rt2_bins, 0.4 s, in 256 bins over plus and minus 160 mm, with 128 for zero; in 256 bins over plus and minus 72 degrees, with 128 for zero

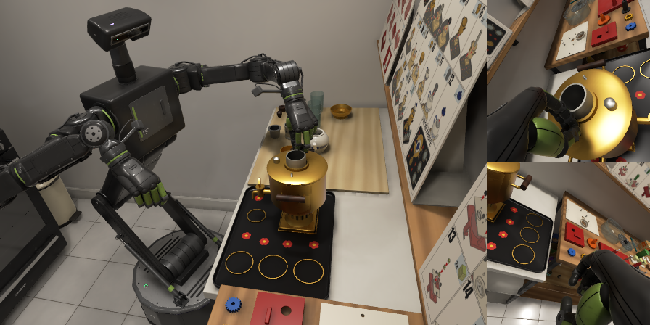R 392 -301 256, 0 0 -100, 100 0 0, 8, tips 17 31 106, 18 64 108, 7 43 74, -10 41 66, -22 39 60. L 604 96 249, -1 -1 -100, -78 63 0, 0, tips 22 -44 122, 22 -54 124, 6 -64 125, -10 -43 56, -22 -42 51. Base. Camera 1024 -708 827, -51 65 -56, 83 55 -12

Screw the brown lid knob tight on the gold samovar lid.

0 128 128 128 128 128 128 235 128 128 128 128 128 128 128 128 128 128 128 128 128 128 128 128 128 128 129 128 126 255 128 128 128 128 128 128 128 128 128 128 128 128 128 128 128 128 128 128
